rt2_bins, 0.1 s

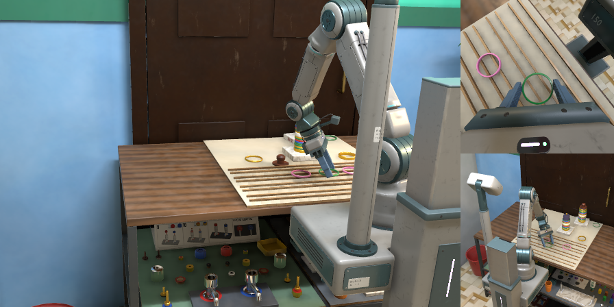R 411 -1 56, -24 -44 -87, -87 49 -1, 65. Base. Camera -997 682 599, 92 -23 -31, -23 -97 3

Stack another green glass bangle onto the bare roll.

0 139 127 141 128 128 134 122 128 128 128
